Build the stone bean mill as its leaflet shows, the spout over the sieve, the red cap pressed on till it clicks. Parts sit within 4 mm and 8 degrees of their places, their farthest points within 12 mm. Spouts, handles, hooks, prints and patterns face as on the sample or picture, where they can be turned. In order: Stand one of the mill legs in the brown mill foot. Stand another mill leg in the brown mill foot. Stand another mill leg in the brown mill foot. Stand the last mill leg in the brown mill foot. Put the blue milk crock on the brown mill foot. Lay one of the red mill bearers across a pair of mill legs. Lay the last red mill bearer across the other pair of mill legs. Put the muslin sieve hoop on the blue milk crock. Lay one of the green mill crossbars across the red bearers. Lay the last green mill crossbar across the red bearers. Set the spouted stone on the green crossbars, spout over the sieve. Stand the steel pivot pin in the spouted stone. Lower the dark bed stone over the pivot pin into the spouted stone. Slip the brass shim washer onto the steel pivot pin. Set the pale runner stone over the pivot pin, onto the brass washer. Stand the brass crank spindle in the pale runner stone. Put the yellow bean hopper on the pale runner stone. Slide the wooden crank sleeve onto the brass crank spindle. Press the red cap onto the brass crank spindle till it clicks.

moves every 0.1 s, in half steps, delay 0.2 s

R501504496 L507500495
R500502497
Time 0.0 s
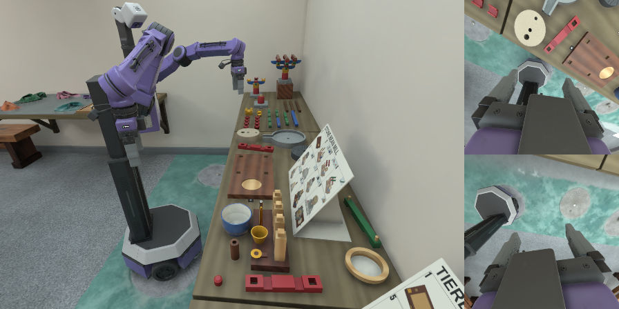C528 R428590414501600500526500403094e439514488 L508585582501600499525499403094e433540612

R504506504504496501500
R511512515511488499500
R519520533520480499500 L507500498
R527528551528468498500e491488535
R534532570538458499500e491488535
R538534590548448497500e488488532
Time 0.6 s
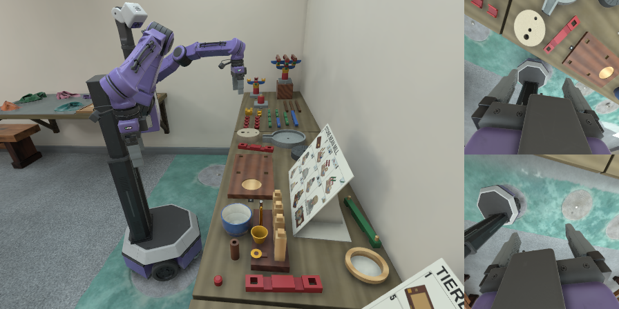C528 R429591416501600504530504405094e438514488 L508585582501600499525499403094e433540612

R540530608558436495500e482484529
R537524624565426494500e477482528 L508500497
R530512637573414490500e473480527
R521500645580404488500e472480526
R508482647588394485500e467478524
